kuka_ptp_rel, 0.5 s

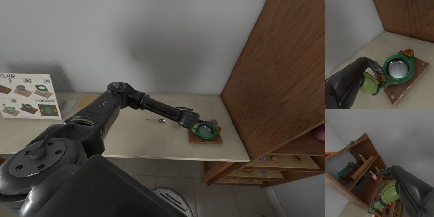R joints -44 32 111 138 102 -75 70, 207 -456 430, 80 47 -37, 53 -85 6, 96, tips 15 -12 123, 21 106 124, 4 106 125, -13 107 122, -28 104 102. L joints 73 31 -98 108 30 -73 104, 491 50 77, 5 -19 -98, -98 -17 -2, 24, tips 16 -27 124, 24 -66 125, 6 -68 125, -10 -43 56, -22 -42 51. Torso joints 452. Base. Head 29 47. Camera 89 37 621, 59 33 -73, 49 -87 0

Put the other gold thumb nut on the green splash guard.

R: PTP_REL {A1 -0.06, A2 0.08, A3 0.17, A4 0.05, A5 0.07, A6 -0.04, A7 0.15}
L: PTP_REL {A1 4.97, A2 -2.15, A3 -1.22, A4 -1.91, A5 9.83, A6 -6.45, A7 -6.82}
L: GRIP(49.5)
L: SET_thumb({thumb_x -0.7, thumb_y 18.1, thumb_z 1.2})
L: SET_index({index_x 0.4, index_y -16.2, index_z 1.0})
L: SET_middle({middle_x 0.0, middle_y -14.3, middle_z 1.3})
L: SET_ring({ring_x 0.2, ring_y 2.3, ring_z 6.1})
L: SET_little({little_x -0.4, little_y 1.0, little_z 3.1})
